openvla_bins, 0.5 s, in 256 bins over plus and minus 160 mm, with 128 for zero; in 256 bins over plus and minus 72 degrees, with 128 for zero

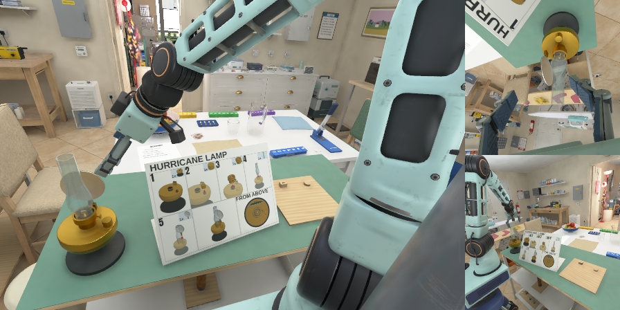R -282 -8 537, -68 49 54, -1 74 -67, 104. Base. Camera 635, 8 -86 -51

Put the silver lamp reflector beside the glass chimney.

136 127 123 128 127 128 255 128 128 128
